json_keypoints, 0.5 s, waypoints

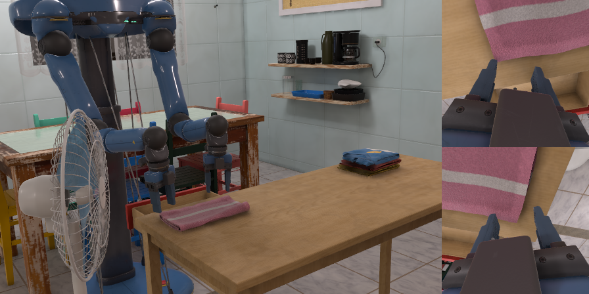R 576 -69 837, -3 8 -100, 34 -94 -9, 58. L 545 160 835, 1 -5 -100, -40 -92 4, 58. Base. Camera 1888 -726 1348, -81 55 -22, 57 82 -4
{"right": {"points": [579.4, -79.2, 956.1, 563.0, -33.0, 839.9, 589.8, -105.9, 833.3]}, "left": {"points": [543.6, 165.7, 955.3, 529.8, 124.5, 836.8, 560.7, 195.8, 834.0]}, "base": [0.0, 0.0, 0.000]}

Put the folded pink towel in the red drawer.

{"right": {"points": [619.7, -67.0, 952.5, 619.6, -16.5, 836.9, 619.9, -94.1, 829.3]}, "left": {"points": [618.5, 178.6, 951.9, 618.3, 128.5, 836.1, 617.8, 206.0, 828.8]}, "base": [-0.1, -0.1, 0.000]}
